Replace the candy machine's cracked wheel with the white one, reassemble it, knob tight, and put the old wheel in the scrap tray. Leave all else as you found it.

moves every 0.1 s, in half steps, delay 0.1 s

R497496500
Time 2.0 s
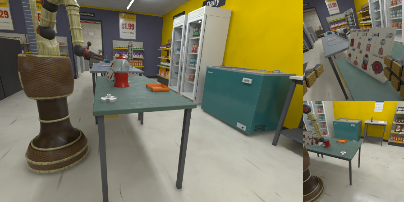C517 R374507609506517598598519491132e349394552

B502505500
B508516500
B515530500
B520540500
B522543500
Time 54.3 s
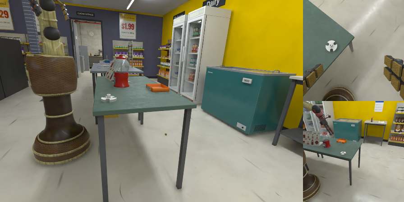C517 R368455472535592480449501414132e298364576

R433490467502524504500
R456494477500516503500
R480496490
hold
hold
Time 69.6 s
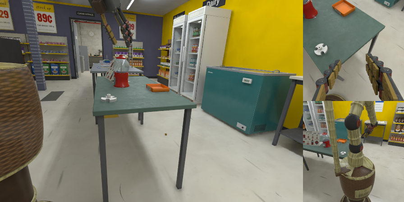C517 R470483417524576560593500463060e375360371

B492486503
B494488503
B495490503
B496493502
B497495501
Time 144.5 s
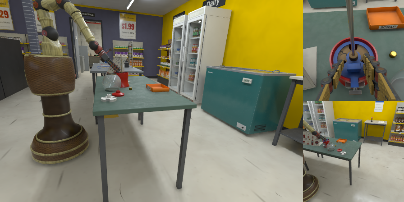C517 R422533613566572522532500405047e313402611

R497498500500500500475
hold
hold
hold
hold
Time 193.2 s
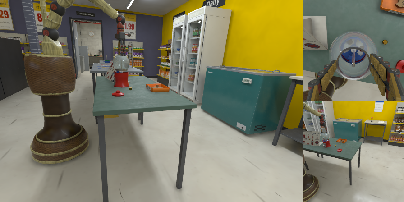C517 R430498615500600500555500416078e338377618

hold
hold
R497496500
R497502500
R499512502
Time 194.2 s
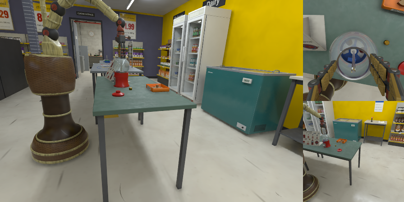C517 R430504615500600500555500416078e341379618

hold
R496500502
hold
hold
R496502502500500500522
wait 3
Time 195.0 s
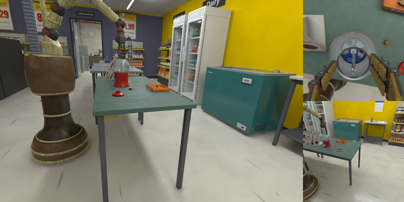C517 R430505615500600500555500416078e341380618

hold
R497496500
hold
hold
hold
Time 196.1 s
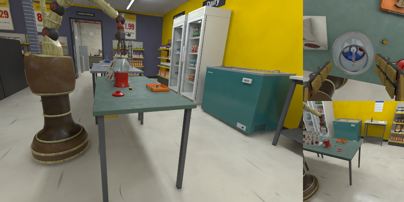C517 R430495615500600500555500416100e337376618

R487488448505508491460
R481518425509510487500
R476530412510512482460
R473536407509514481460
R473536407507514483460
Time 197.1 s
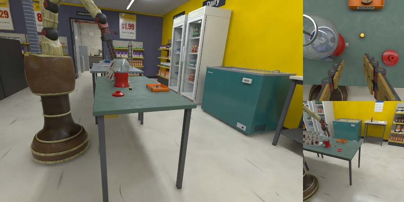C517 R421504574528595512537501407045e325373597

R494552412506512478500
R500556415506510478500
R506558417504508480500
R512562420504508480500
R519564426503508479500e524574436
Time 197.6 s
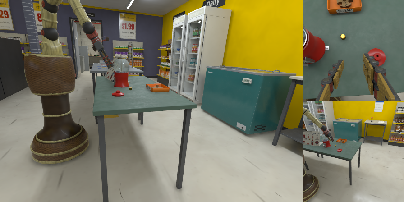C517 R421520550547587515528501404045e327385581

R525568432503506479500
R531570437504504480500
R538568448504502480500
R542566462503500481500
R538558481501500487500
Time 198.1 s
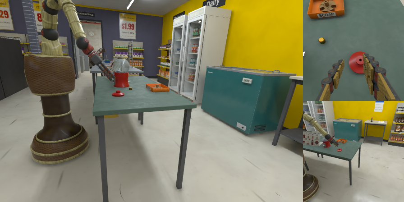C517 R429539531562576517525501403045e334407565

R531546498
R517522505
R506504505
R500494503
hold
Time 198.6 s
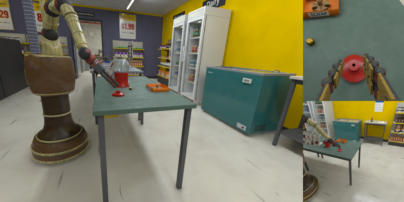C517 R436550528566573517525500403045e338419561

hold
hold
R503516503
R509532505
R512540505
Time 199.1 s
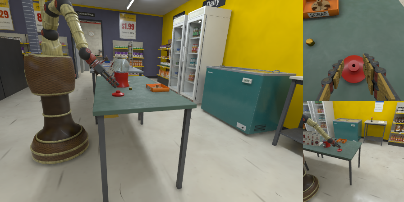C517 R436551528567573517525500403045e339421561

R513534503
R507526504
R502514504
R497504503
hold
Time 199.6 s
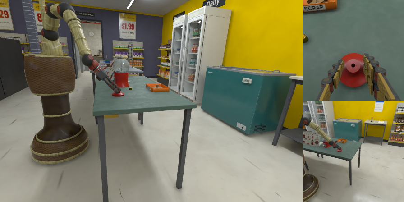C517 R439561529566573517525500403045e342429560

hold
R499498502500502500475
hold
hold
hold
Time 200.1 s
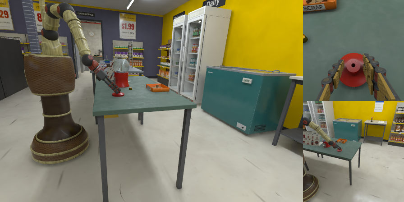C517 R439561529567573516524500403045e342429560

hold
hold
hold
R497502503
hold
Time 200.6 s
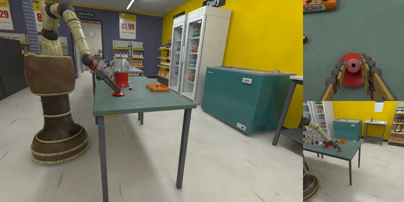C517 R439560529567573516524499403033e342429560

hold
hold
hold
R496472505
R496442507
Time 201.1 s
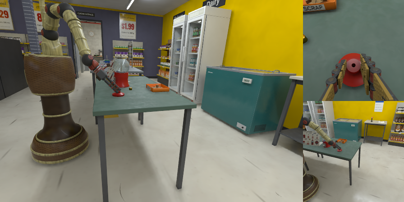C517 R439560529567573516524499403033e342429560

R498410520
R493400539
R489402555
R490408563
R493412566
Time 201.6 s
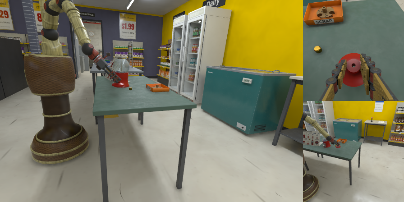C517 R438540537567573516523499403033e337411568

R493412566
R492412567
R492412567
R492412567
R492412567
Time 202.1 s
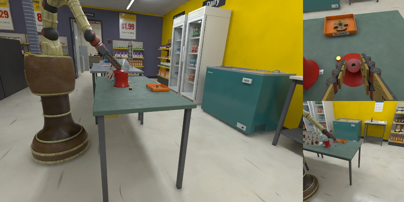C517 R436518555567573516523499403033e329391583

R490412566
R492412567
R490412569
R490414571
R489418576
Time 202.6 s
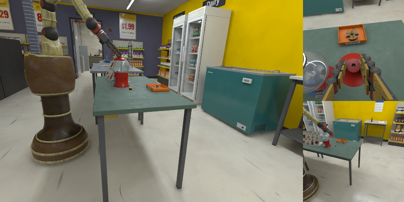C517 R434496573567573516523500403033e318375597

R489424579
R490430584501496498500
R489440589501494498500
R488460596500492500500
R485484599500490500500
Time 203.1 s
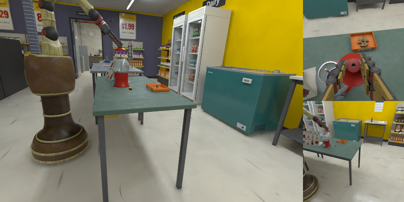C517 R431477595567573517525500403033e306364609

R487516587503492500500
R489542565503494500500
R492554536500496500500
R494552513
R496528502
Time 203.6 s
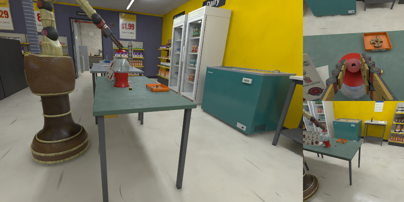C517 R429484615565573521531500405033e305366614

R497506497
hold
hold
R496506502
R496516502
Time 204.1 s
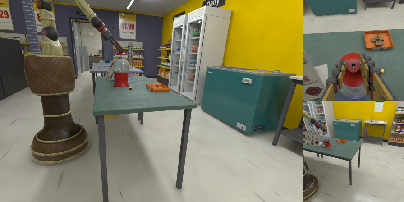C517 R429488615565573521531500405033e307368614

R496518502
R497512500
R496506499
hold
hold
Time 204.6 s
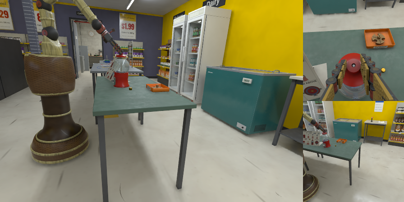C517 R429493615565573521531500405033e308371614

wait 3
R496496502
hold
hold
R496504502
R494512500
R494516500
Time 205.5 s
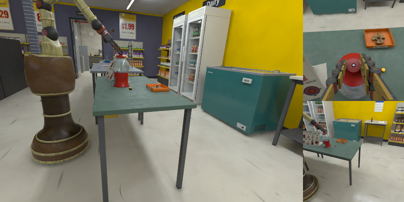C517 R429494615565573521531500405033e308371614

R494514500
R494508500
hold
hold
R494502500502500501513
hold
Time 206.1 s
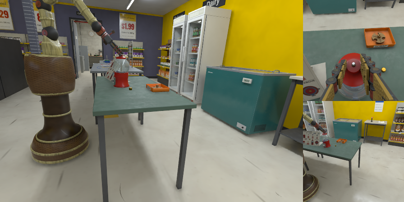C517 R429496615566572521531499405033e309374614

hold
hold
hold
hold
hold
R499498502
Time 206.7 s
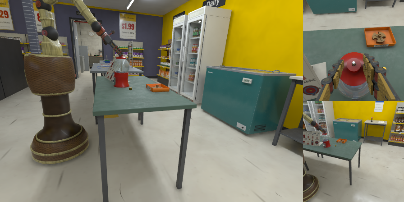C517 R428497615565573521531500405046e309374613

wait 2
R491470498
R487442494500498500500
R493430486499496502500
R507442477498492506500
R534464458497486513500e542492476
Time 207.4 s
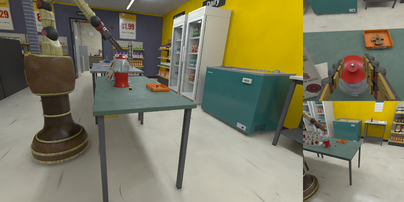C517 R427486613564573522533500406046e306368613

R556488440494478519500
R561508431490474520500
R557522433490474520500
R549532442490472518500
R539538452487472515500
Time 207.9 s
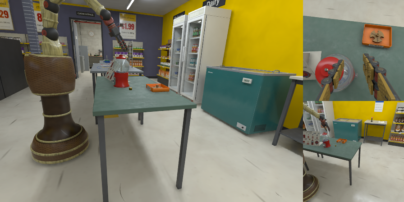C517 R442488596544585528553501415046e324371604

R530544463487472515500
R525546469485472514500
R522552474485472514500
R520556477484472512500
R516564479482472511500
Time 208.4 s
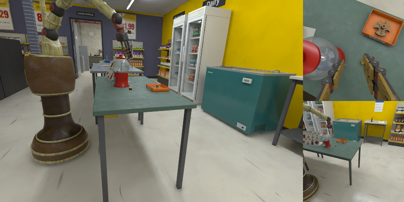C517 R450502586522594526574501433046e344386597

R514568481484470510500
R512572484484470510500
R510576485482472508500
R508582488482472508500
R508584488481470507500
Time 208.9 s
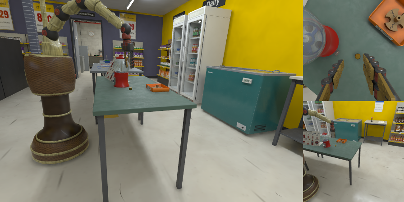C517 R454522581506599514590501456046e359403596

R508584488480470504500
R506582490482472503500
R502572494487480502500
R500560497493490499500
R497532500
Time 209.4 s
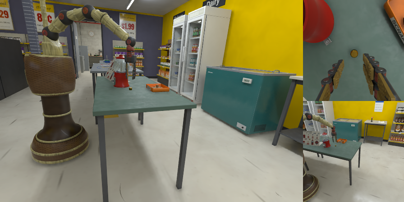C517 R457545578499600501597501478046e369420598

R496508502498500499500
hold
hold
R499524502
R500554500
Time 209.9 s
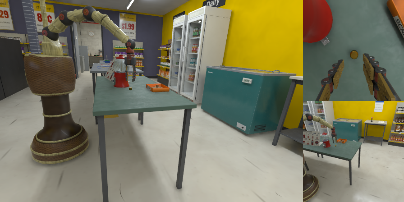C517 R457548578500600500598500478046e370423598

R499572502
R500566500
R496548502
R496528502
R497508500
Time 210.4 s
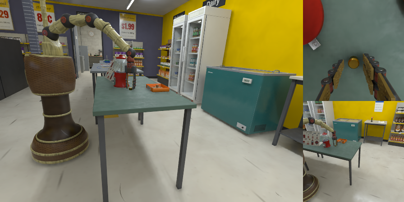C517 R457566578499600500598501478046e373435597

hold
R497496500
R499496502500500500469
hold
hold
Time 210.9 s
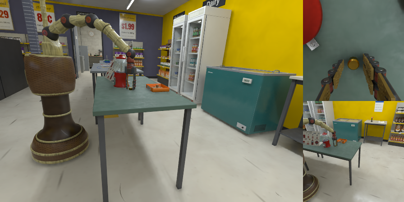C517 R457566578500600500598500478046e374436597

R496496502
hold
hold
hold
hold
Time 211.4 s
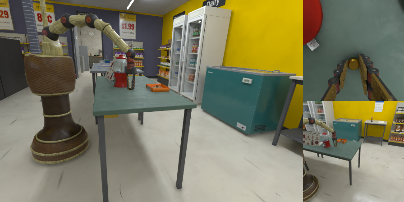C517 R457567578500600500598500478027e374436597

hold
hold
hold
hold
R499464502
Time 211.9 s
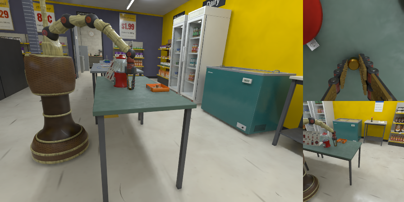C517 R457567578500600500598500478026e374436597

R500432506500498500500
R504414517500486500500
R502418528500474500500
R506424535500468500500
R508432539500464500500
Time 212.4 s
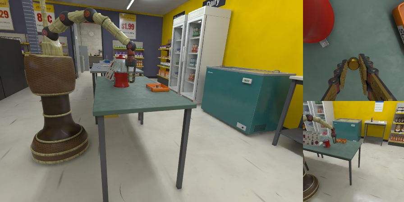C517 R458549582501600500600499491026e371425600

R510436540500462500500
R510434540500462500500
R507434541502464501500
R506436542502464501500
R508434542500462500500
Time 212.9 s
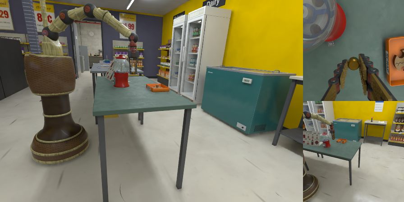C517 R461533593500600500596500526026e368416606

R510434543500462500500
R508436542500462500500
R507436541500462500500
R505434539500462500500
R503438540500464500500
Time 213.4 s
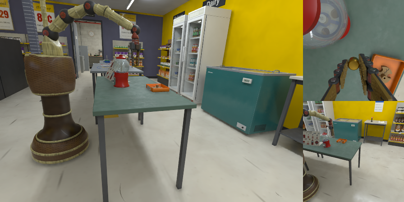C517 R464516604500600500580500559026e366409612

R500440537502464501500
R497442534502462501500
R491446529500462500500
R486448528500462500500
R480450525500462500500
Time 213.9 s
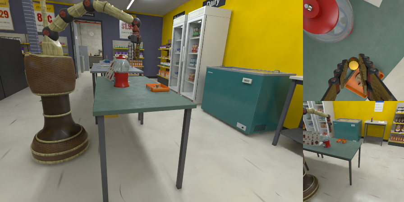C517 R464501613500600500554500584026e363402617

R477452523500464500500
R473456519500464500500
R468460515500462500500
R461462511500462500500
R454464507502464501500
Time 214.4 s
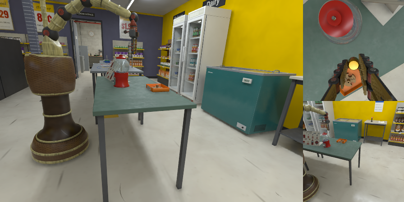C517 R457490619501600500521500598026e356393620

R445468502502464501500
R439474497500462500500
R430478492500462500500
R426482488499464502500
R434488487499470502500
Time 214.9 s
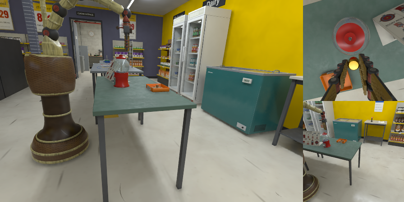C517 R441484618501600500485500599026e343380619

R448492489499478502500
R471496493
hold
R497496500502500501500
hold
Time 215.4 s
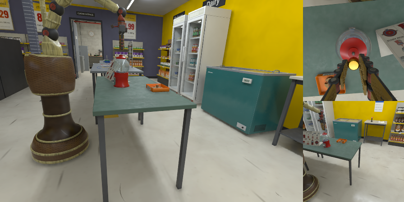C517 R432483616500600500472500596026e335374619

hold
hold
hold
R490518499
R483538498
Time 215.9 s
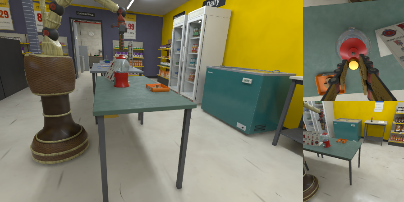C517 R432483616500600500472500596026e335374618

R484540497
R490526499
R494518500
R496514502
R496506502
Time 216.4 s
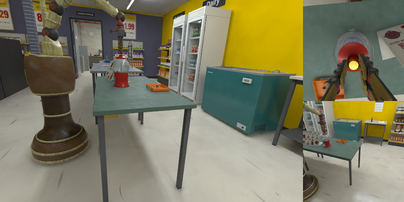C517 R430493615500600500472500596026e336376618

hold
hold
R496502502500544500500
R496502502499590502500
R496502502499606502500
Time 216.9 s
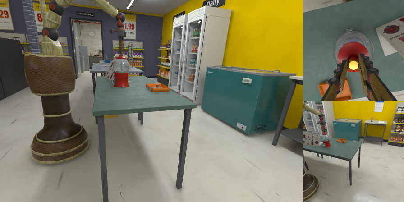C517 R430493615500600500495500600026e336376618

R496502502500608500500
R496502502500610500500
R497500500500610500500
R497500500500608500500
R497500500500608500500
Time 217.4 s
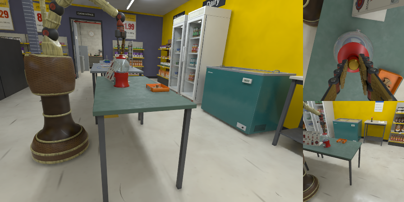C517 R430493615500600500582500557026e336376618

R496500499500608500500
R496500499500610500500
R496500499500610500500
R496500499502608501500
R496498499502608501500
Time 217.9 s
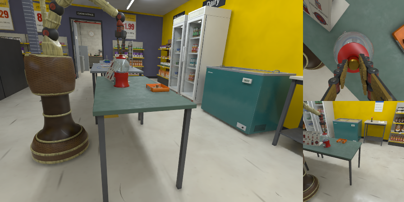C517 R430493615500600500591499460026e336376618

R496498499499608502500
R496498499499608502500
R496498499500602500513
R496498499500564500500
hold
